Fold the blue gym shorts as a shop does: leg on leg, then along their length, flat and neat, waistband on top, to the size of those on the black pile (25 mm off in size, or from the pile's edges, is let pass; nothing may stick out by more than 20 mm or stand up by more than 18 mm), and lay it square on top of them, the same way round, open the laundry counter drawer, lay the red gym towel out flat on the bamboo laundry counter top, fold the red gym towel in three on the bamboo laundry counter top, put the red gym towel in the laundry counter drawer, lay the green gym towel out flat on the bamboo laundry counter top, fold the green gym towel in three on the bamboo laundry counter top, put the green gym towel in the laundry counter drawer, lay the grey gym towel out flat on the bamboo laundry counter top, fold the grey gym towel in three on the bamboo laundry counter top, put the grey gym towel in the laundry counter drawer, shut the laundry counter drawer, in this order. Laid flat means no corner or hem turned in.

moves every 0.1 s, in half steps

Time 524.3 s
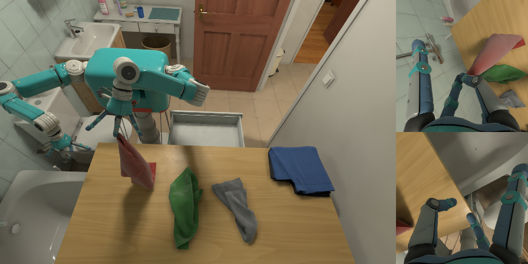C555 R349719366504598483477517596031t500478623i596500609m500522623r404500608e285666413 L434638346473581449469543585000t500502623i583500619m500495627r417500619e503637396

L504488500489518489500
L502488502489518489500
L502488502489518489500
L502488500491516489500
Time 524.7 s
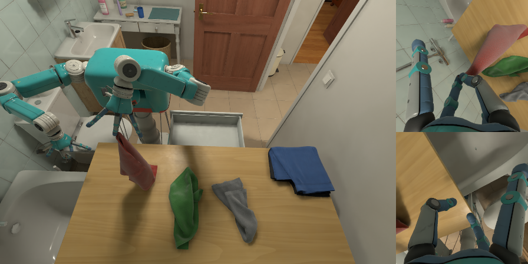C555 R349719366504598483477517596031t500478623i596500609m500522623r404500608e285666413 L434636346472580446483551584000t500502623i583500619m500495627r417500619e503636396

L502490500491516489500
L502490500491516489500
L502490500491514489500
L502490500491514491500
